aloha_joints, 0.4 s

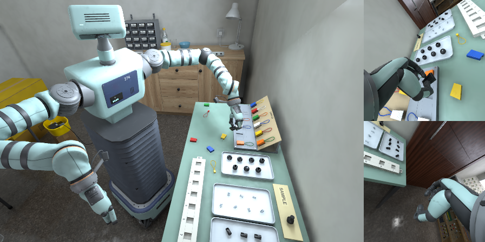R joints 66 96 -60 120 81 -69 83, 505 -359 163, 0 0 -100, 98 -17 0, 16, tips 14 19 91, 14 60 92, 5 36 62. L joints 63 76 -63 97 94 -44 25, 567 284 75, -3 -10 -99, -90 43 -2, 5, tips 15 -26 90, 15 -50 92, 5 -37 57. Torso joints 202. Base. Camera 846 -397 688, -53 58 -62, 77 64 -6
[1.095, 1.329, -1.099, 1.697, 1.645, -0.776, 0.428, 0.06, 0.015, -0.026, 0.090, 0.015, -0.050, 0.092, 0.005, -0.037, 0.057, 1.158, 1.674, -1.050, 2.098, 1.420, -1.207, 1.452, 0.20, 0.014, 0.019, 0.091, 0.014, 0.060, 0.092, 0.005, 0.036, 0.062, 0.202, 0.000, 0.000, 0.000]

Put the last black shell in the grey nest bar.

[1.056, 1.213, -0.979, 1.359, 2.192, -1.007, -0.294, 0.02, 0.015, -0.027, 0.089, 0.016, -0.047, 0.090, 0.005, -0.037, 0.057, 1.158, 1.674, -1.050, 2.098, 1.420, -1.207, 1.451, 0.21, 0.014, 0.019, 0.091, 0.014, 0.060, 0.092, 0.005, 0.036, 0.062, 0.202, 0.000, 0.000, 0.000]
